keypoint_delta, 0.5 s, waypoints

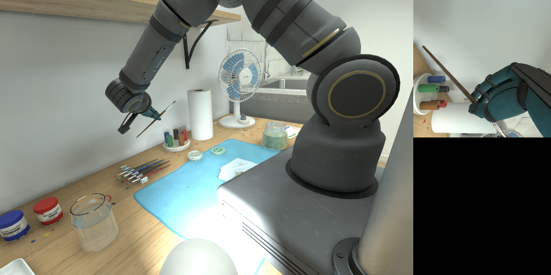R -181 176 629, 42 70 57, -54 -31 78, 3, tips 13 32 104, 20 48 105, 6 47 106. Base. Camera 1128, -2 39 92, 100 6 0

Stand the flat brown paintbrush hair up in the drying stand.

R509556584547385549544395537t500506498i499497499m500497499 B500500500
